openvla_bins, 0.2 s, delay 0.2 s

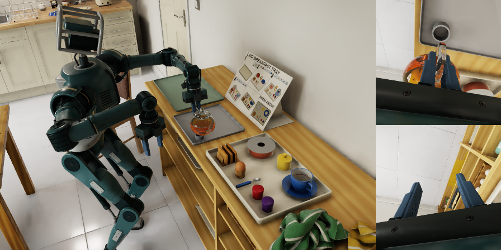R -131 90 1285, 7 83 55, 65 -46 61, 58. L 45 -52 1608, 13 92 37, 94 -23 26, 10. Base. Camera 976, -6 -84 -55

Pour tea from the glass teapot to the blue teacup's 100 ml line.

128 128 128 128 128 128 134 128 128 128 128 128 128 1 139 100 135
